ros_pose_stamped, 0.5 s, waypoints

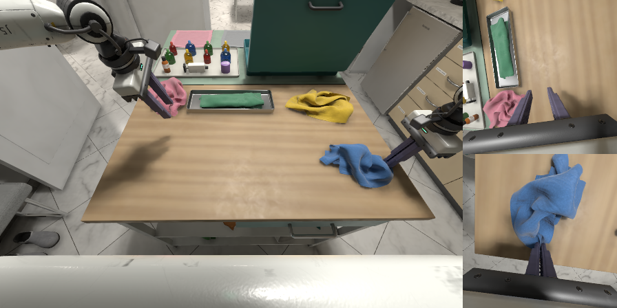R 440 -517 834, 0 0 -100, 100 1 0, 3. L 560 198 958, 26 -18 -95, -97 0 -26, 40. Base. Head 0 55. Camera 142 0 1310, 57 0 -82, 0 -100 0
right_pose: {position: {x: 0.4405, y: -0.5169, z: 0.8338}, orientation: {x: -0.703, y: -0.711, z: 0.001, w: 0.001}}
right_gripper: {position: 0.0031}
left_pose: {position: {x: 0.5603, y: 0.1979, z: 0.9585}, orientation: {x: -0.692, y: 0.705, z: -0.154, w: 0.030}}
left_gripper: {position: 0.0403}
base: {forward: 0.0000, left: 0.0000, turn_left: 0.000}
head: {pan: -0.001, tilt: 0.962}

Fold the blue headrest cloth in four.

right_pose: {position: {x: 0.4411, y: -0.5120, z: 0.8551}, orientation: {x: -0.703, y: -0.711, z: -0.007, w: 0.004}}
right_gripper: {position: 0.0057}
left_pose: {position: {x: 0.5605, y: 0.1975, z: 0.9585}, orientation: {x: -0.692, y: 0.705, z: -0.154, w: 0.030}}
base: {forward: -0.0001, left: 0.0000, turn_left: 0.000}
